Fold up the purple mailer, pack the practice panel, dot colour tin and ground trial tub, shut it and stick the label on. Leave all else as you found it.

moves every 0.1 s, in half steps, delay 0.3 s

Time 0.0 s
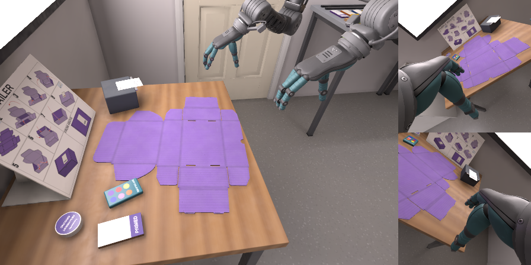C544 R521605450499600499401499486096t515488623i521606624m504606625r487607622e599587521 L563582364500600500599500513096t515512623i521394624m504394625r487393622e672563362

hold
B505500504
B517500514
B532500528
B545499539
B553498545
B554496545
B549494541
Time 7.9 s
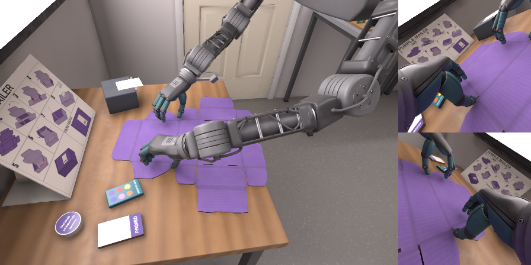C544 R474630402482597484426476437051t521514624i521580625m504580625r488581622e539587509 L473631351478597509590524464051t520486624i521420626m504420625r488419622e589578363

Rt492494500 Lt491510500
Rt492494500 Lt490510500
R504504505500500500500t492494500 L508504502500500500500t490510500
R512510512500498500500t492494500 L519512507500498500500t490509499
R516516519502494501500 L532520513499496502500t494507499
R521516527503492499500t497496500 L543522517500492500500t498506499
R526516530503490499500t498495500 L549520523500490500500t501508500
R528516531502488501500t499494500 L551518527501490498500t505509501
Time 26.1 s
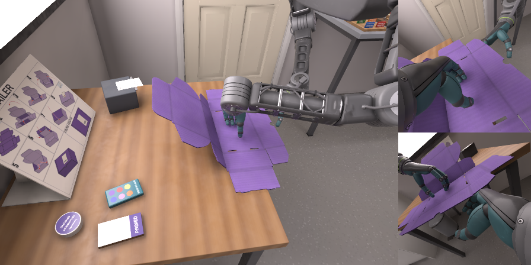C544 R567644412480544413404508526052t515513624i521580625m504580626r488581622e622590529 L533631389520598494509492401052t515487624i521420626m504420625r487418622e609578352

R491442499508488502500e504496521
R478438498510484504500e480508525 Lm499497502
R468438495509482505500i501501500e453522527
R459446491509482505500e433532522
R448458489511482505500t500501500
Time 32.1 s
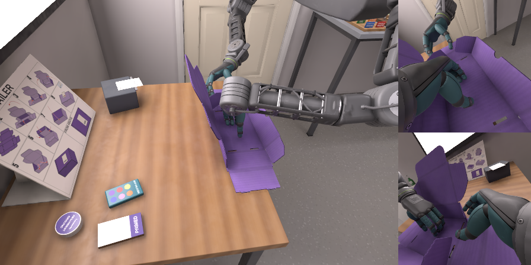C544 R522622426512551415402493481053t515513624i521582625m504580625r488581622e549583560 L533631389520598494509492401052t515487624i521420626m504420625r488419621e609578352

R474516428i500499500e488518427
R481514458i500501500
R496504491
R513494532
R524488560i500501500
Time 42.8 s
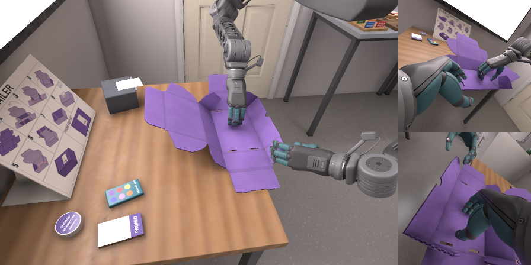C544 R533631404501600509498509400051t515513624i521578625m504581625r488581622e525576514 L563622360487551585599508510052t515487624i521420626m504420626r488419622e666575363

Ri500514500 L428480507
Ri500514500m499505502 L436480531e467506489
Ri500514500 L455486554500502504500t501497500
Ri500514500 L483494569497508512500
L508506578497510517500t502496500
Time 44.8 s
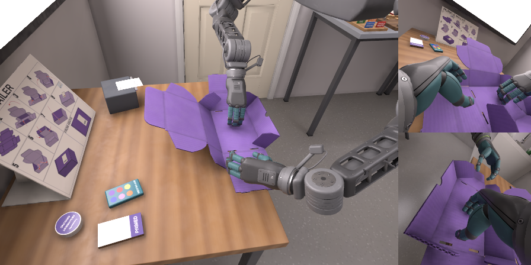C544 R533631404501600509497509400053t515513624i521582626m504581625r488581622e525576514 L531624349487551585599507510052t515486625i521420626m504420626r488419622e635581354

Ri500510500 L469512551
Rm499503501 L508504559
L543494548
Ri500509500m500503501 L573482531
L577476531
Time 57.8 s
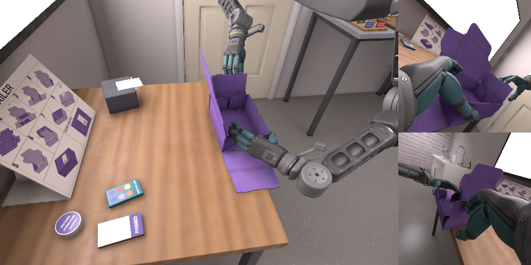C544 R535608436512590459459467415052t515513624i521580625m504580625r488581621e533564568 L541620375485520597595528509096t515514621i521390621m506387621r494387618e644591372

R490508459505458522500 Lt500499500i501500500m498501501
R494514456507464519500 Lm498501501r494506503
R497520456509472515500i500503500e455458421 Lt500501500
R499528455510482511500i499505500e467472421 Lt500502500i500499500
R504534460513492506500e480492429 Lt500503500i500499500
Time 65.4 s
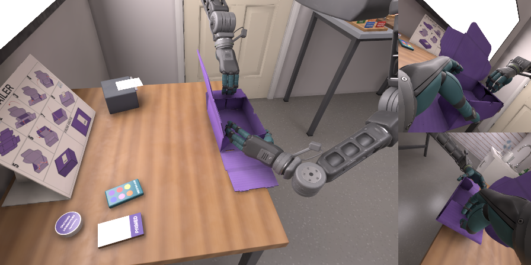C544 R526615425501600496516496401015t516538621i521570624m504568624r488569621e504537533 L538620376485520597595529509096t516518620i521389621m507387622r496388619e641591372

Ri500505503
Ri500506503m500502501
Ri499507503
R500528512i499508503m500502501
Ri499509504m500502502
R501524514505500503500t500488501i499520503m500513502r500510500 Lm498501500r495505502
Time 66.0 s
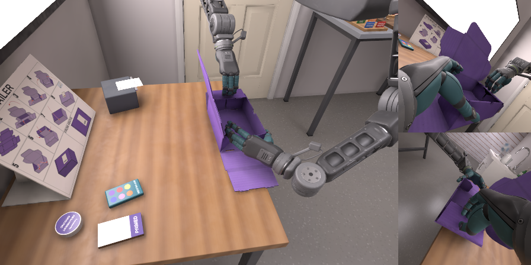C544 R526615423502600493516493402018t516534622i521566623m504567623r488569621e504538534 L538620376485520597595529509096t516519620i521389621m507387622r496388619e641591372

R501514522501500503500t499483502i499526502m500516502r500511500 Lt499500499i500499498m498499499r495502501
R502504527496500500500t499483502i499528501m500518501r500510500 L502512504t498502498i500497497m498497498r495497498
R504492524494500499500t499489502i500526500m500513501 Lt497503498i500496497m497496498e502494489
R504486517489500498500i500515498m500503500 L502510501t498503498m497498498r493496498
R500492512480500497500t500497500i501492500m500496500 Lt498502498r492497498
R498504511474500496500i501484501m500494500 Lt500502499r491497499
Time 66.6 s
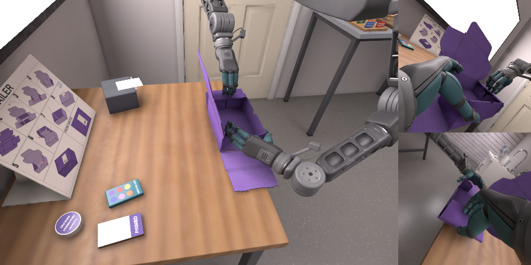C544 R527615428502599490516490402054t515518624i520590626m504584625r488580621e505538540 L538620377485520597595529509096t515520619i521387619m508385620r497386617e641591371

R500510507470500496500i501484501 Lr490498499
R500512504470500496500i500489500m500498500 Lt500498501m496501500r489505504
R500512504471500494500i500493499 Lt501494503i499502501m497502501r491506504
R498512503471500494500i500495499 Lt501493503
R498512503472502497500i500497499 Lm497502501
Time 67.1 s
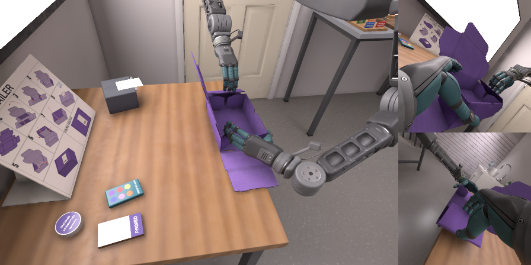C544 R527614429505596471516471406054t515514624i521584626m504581626r488581621e508541548 L538620377485520597595528509096t514523617i521385618m508382618r496382614e642591371

R501510498476500497500 Lt500495502i500502501r492504503
R505506484488500497500i500501500 Li500501500r492504503
R505504465i500503501 Lt501498501r492505503
R508504456t501507501 Lt501500500i500499499
R510504457t501507500
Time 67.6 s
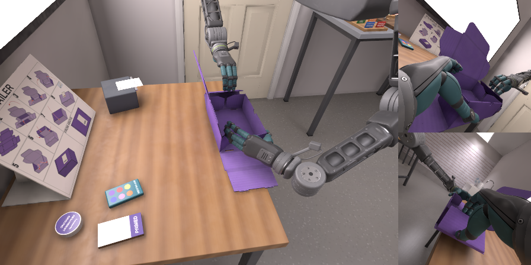C544 R527616429508585448514447416053t514511624i521577625m504580626r488581621e510542550 L538620377485520597595529509096t515519619i521387619m507384619r496384616e641591371

R511504462t500506500 Lt500502499i500498500
R506502471
Rt500502500 Lm498500500
R502502497
Rt500500501 Lr493506503
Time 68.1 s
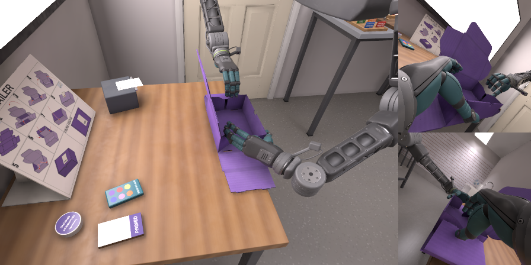C544 R529616418509584447514446417050t515515624i521580626m504580626r488581621e510550543 L538620376485520597595529509096t515520618i521386619m506384619r495384616e641591371

Rt500499500
hold
Rt500499500
R501496503t500490500i500508500m500508500r500508500 Lt500501500
R498484508t500474499i500520500m500520500r500519500
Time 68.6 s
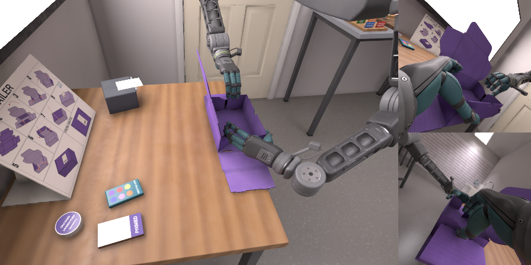C544 R529616417509584447514446417050t515516625i521580626m504580626r488581621e511551543 L538620376485520597595529509096t515520618i521386619m506384619r495384616e641591371

R495472516502502501500t501467496i500525499m500524500r500522500
R494470522t501471493m500518499
R496476526503502499500t501482492r500508500
R494484529t500498499r500504500
R497492536503502499500t501507503r500503500
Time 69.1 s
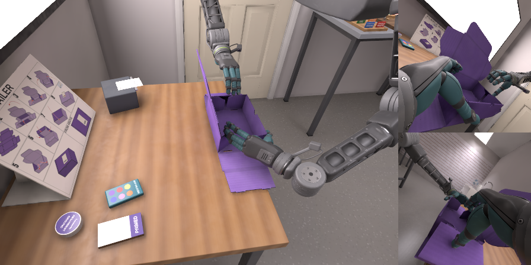C544 R528612419508584447513446417096t515488623i521603625m504601626r488601622e511550546 L538620376485520597595529509096t515522618i521386619m506384619r495384616e641591371

R496494537t501510505
R496496533
R498498518t498503501
hold
R502502501
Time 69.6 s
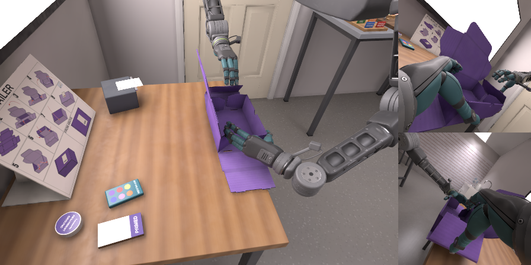C544 R527609428507585448512448416096t517485622i521605624m504606625r487607622e512544553 L538620376485520597595529509096t515522618i521386619m506384619r495384616e641591371

hold
hold
hold
hold
hold
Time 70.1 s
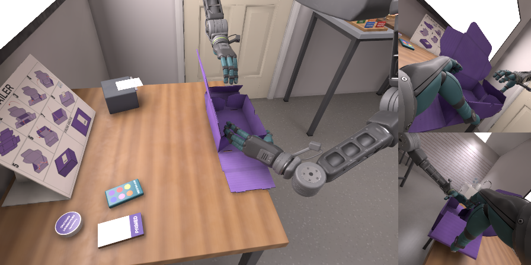C544 R526609429508585448512448416096t515487623i521605624m504606625r487607622e511542554 L538620376485520597595529509096t515522618i521386619m506384619r495384616e641591371

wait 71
R499518506496498500500t500504501i500497501m500497500r500498500
R498538508491498499500t500518502i500488501m500487500r500488500 Lt500496502i500502501m498502501
R497544505487498499500 Lt500493502i500503501
R501542498483500497500t500514500i500490499m500487500r500489500
R502526492483500497500t500510499i500491499m500488500r500489500 Lm498502501
R504510490483500497500t500501500i500499500m500499500r500492500
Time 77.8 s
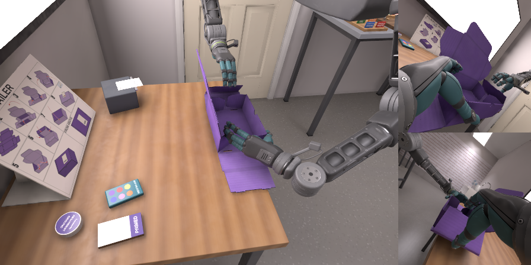C544 R526615429509582443513443419079t515501625i521594626m504596625r488597622e510541551 L538620376485520597595529509096t515520619i521387620m506384620r495384617e641591371

R503498488483500497500t500510500i500494500m500496500r500492500
R503496488485500498500t501512500
R504496486488500500500t501513500i500493500 Lt500498501i500501501m498502501r493506503
R505496484491500499500t501514499i500493500m500497500
R507498481494500499500t500515499i500493500 Lt500498501
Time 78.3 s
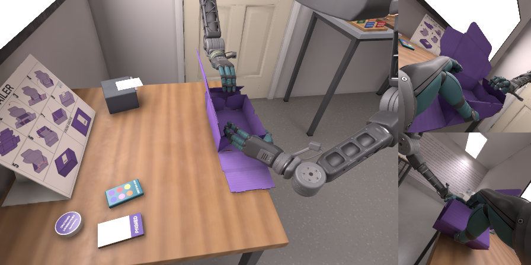C544 R526617426511572431511430429065t515507624i521588625m504587625r488586622e510547547 L538620376485520597595529509096t515515620i521389620m506385620r495385617e641591371

R506500478t500517499i501492501m500498500 Li500501500m498503501r493506504
R507502476504500500500t500518499m500498500 L504510505t500499501
R507502476511500502500t500520499i501491501 L504508505t500501500i500499500m498502501
R509504475514500504500t500521499i501489500r500497500 L504506505r493507503
R509506475518500504500t500523498i501488500m500498500 Lt501501500i500498500
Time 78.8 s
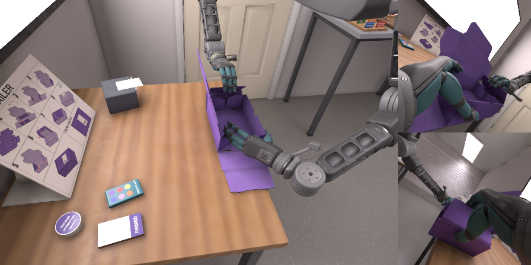C544 R527616422511571430511429430065t515507624i520589625m504584625r488588622e510549545 L538620376484520597595529509096t515516620i521390621m506385620r495384617e641591371

R509508475521500504500 Lm498501500
R509508477521498504500t500525498i501488500 Li500499499
R508508486512498503500t500526497i500487500m500497499r500496500 Lt500500499m498500500
R507506493t500527497
hold
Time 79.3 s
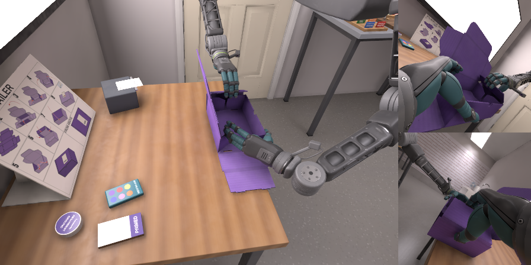C544 R527616418509582444512443419064t515507624i521588625m504584625r488588622e510550543 L538620377484520597595528510096t515518620i521388621m506386621r494385618e642590371

Rt500525498i501488500m500499500
Rt500523498i501489500 L503508502t500498501i500501500m498501500
Rt500521498i501490500 Lt500497502i500502501
Rt500516499i501493500m500499500r500498500
R507502493493500500500t500505500i500498500m500499500r500499500 Lm499501501
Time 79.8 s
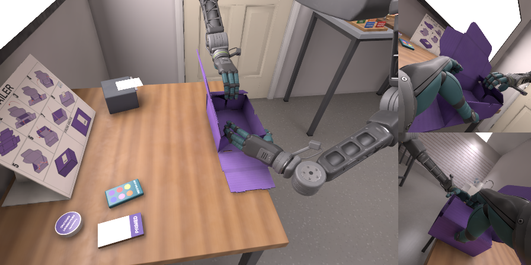C544 R527617417508585448513447416063t515507624i520587625m504583625r488587622e511551543 L538620377484520597595528510096t515518619i521388620m506386621r494385618e642590371

R507496493489500498500t500499500i500501500m500501500r500501500
R508494491483500497500t500498500i500503500m500503500r500504500 Lt501499500i500499499
R506492490480500497500t500497500i500505500m500506500r500506500 Lt501500500i500499500r494507503
R506494494482500498500t500493500i501509500m500514500r500511500
R506498499487498499500t500493500i501509500m500514500r500508500 Lt500501500
Ri501506500m500507500r500503500
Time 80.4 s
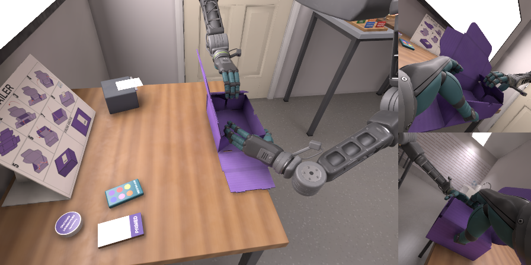C544 R528615415509580441512441420071t515502624i520591625m504585625r488590622e511551542 L538620376484520597596528510096t515517620i521389621m506386621r494386618e642590371

R500500500i500498500 L502508504501502494500
Rt501501501m500498500 Lr494506503
Rt501502501
Rt500503501
R501500503498500499500t500502500i500493500m500494500r500495500e498498499
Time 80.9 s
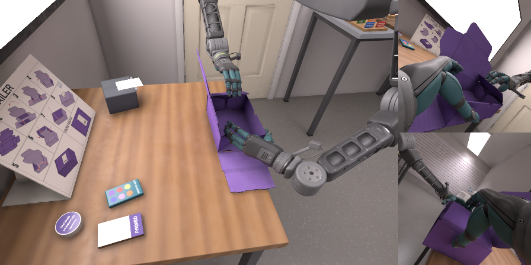C544 R529614415510576436512435425090t515494624i521599625m504597625r488597622e510551541 L538620376485520597596528509096t515518620i521388621m506386621r494386618e642590371

R500498507488502497500i500487500m500488500r500489500e499498502
R500496512479502496500i500487500m500488500r500489500
R499498513480500497500i500498500m500488500r500489500
R501502510489500498500i500504500m500488500r500489500
R501504503498500499500t500505501i500499500m500499500r500493500
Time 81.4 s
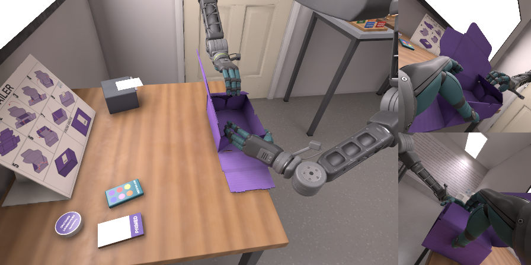C544 R528614415510572431511430429080t515493623i521588625m504588625r488590622e510550541 L538620376485520597596528509096t515518620i521388621m506386621r493386618e642591371

R502506501506500501500t500511502i500492500
R502506497517500503500
R501508494524500503500t500510501i500494500m500501500r500499500
R501510491530500504500m500499500
R504510490535500505500i500498500m500498500r500498500
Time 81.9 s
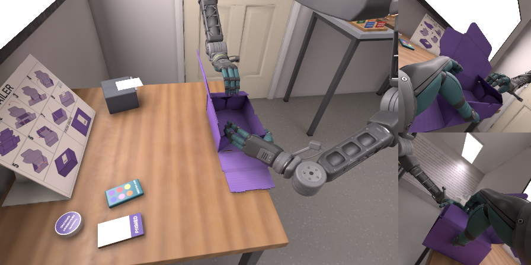C544 R528614417510570429511428431069t515498625i521582625m504581625r488578622e510551542 L538620376485520597596528509096t515518620i521388621m506386621r493386618e642591371

R505512491536500506500t500506500i500498500m500498500
R505514496536498506500t500506500i500497500m500497500r500497500 L504510505
R501516498536500506500t500506500i500497500 L504510505
R497512498536500506500t500505500i500496500m500497500r500496500e505520473
R498514499535500505500t500505500i500496500m500496500r500496500e497508467
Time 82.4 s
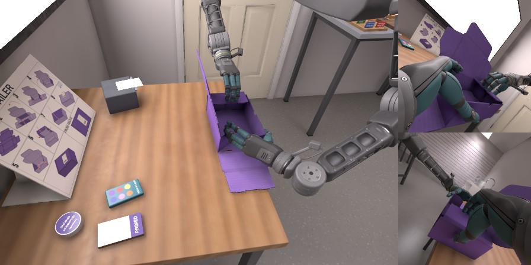C544 R529618415507590457514456411058t515506625i521577625m504580625r488576622e516561544 L538620376485520597596528509096t515518620i521388621m506386621r494386618e642591371

R499514502532500505500t500505500i500495500m500496500r500496500e490496463
R499512502527502505500t500505500i500495500m500496500r500496500e487492464
R501510503523502505500t500506499i500494499m500495499r500496500
R501508506514500504500t500506499i500494499m500495499r500495500
Rr500498499
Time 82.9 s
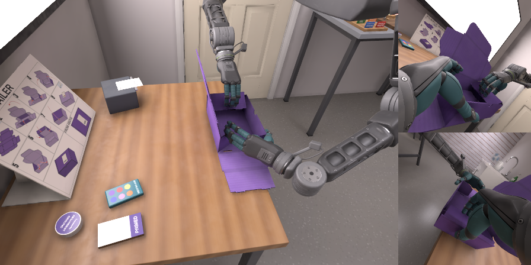C544 R528622415502599485514485402047t515512625i521573625m504575625r488570622e515562535 L538620376485520597595528509096t515518620i521388621m506386621r494386618e642590371

R500504507503500499500m500496500r500497499
hold
Rr500499500 Lr494506503
hold
hold
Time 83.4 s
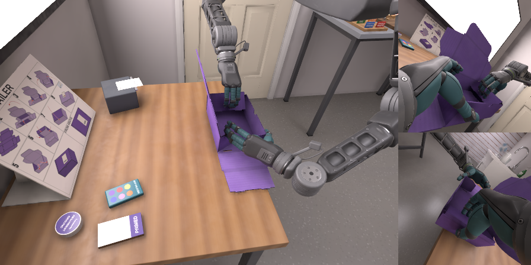C544 R528622416501600492515492401041t515515624i521570625m504573625r488568622e514561532 L538620376485520597595528509096t515518620i521388621m506386621r494386618e642591371

R501512506504500500500r500499500 L501510506
R502520508507500500500
R501524510509500501500 L501512506
R501524510509500501500t500505500i500493500m500495500 L501512506r494506503
R502520508509500501500m500495500r500499500
R502520508506500501500t500505500i500494500m500495500
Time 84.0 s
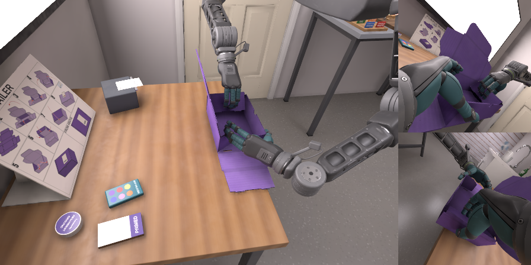C544 R528624416501600494515494401038t515517624i521569625m504571625r488567622e514562531 L538620376485520597595528509096t515518620i521388621m506387621r494387619e642591371

R501514510504500500500t500505499i500494499m500495499
R500508512t500506499i500493499m500495499r500499500
R500504512t500506499i500493499m500496499
R501504510t500506500i500493499m500496500r500499500
Rt500506499i500493498m500496500r500499500 L501510506
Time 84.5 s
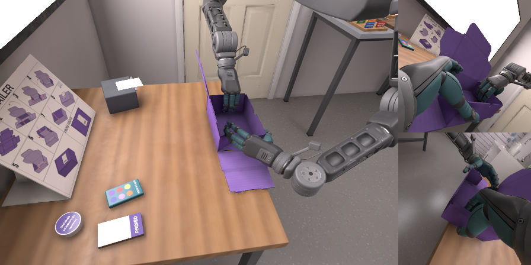C544 R528629418500600501514501401024t516524624i521562625m504563625r488566622e514562530 L538620376485520597595528509096t515518620i521388621m506387621r494387619e641591371

Rt500507499i500492498m500496500r500498500
Rt500508498i500492498m500495499 L501500503500500500500
R501500503t501507498i499492498m500496499
Rt501508498i499492498m500496499r500498499
Rt501509497i499491497m500496499
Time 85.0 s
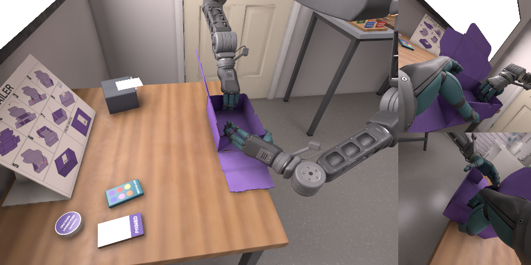C544 R528630419500600501514501401010t516532623i521556624m504558624r488564622e514563531 L538620376485520597595528509096t515518620i521388621m506387621r494387619e641591371

Rt501511497i500490497m500496499
Rt501514496i500489497m500495499 L501506503
Rt501515495i499488496
R501502506t501517494i498487495m500494498 L501512503502502492500
R499504509498502499500t502519494i498486495m500493498r500499500 L501520506504502486500
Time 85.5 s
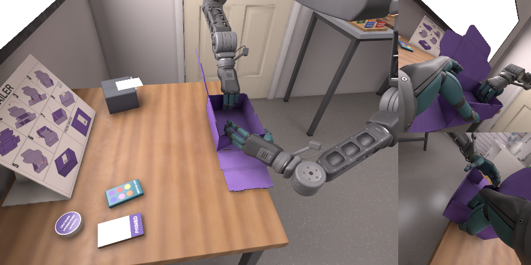C544 R528629419500600501514501401005t516534622i521553625m504554624r488562621e514563531 L538619376484520597595530509096t515518620i521388621m505387621r491390620e641591371

R499506509t502520493i499485494 L501520506501500487500
R499508509i500484494m501492497 L503516507502500489500
R499510509502500501500t502521492i500483493r500499500
Rt502522491i499482492m501491496
R502512508
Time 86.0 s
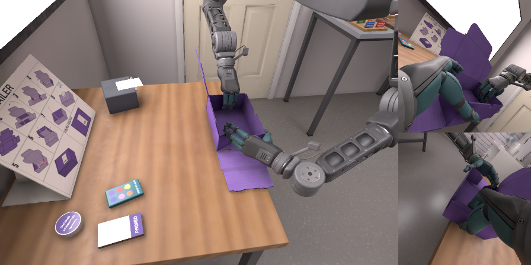C544 R528629420501600499514499401004t515535623i520553626m503554626r488561621e515563532 L537620376485520597596527509096t515518620i521388621m507386621r496389619e641590371

R503514511t501524490i494482491r500498500
Rt503525489i498480491m501491495
hold
Rt504526488i500479490m501490494r500498500
hold
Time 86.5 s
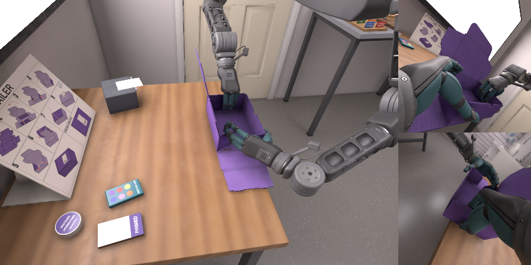C544 R528630420500600499514499401003t515535623i519553626m503553626r488560621e515563532 L537620376486520597596527509096t515518620i521388621m507386621r496388619e641591371

Rt502521492i498482492m501491496
R499510509t501509498i499493498m501497499r500501500
Rt500499500i499501500m500501500r500502500
R504508509504500500500t499497500i498503500m500503500r500504500
R502506508t499495500i499505500m500505500r500506500
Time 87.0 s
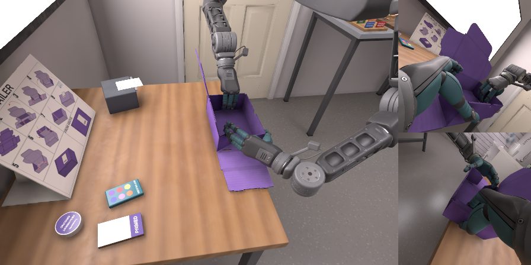C544 R528630420500600499514499401003t516535623i524553626m503553625r488557621e515563532 L537620376486520597596527509096t515518620i521388621m507386621r496388619e641591371

R500502507503502499500t499486501i500517499m500516500r500510500
Rt499490501i499517498m500516499r500509501
R501498503502500501500t500495501i499516496m501514498
Ri499507498m502507499r500503501
Ri500499500m501499500
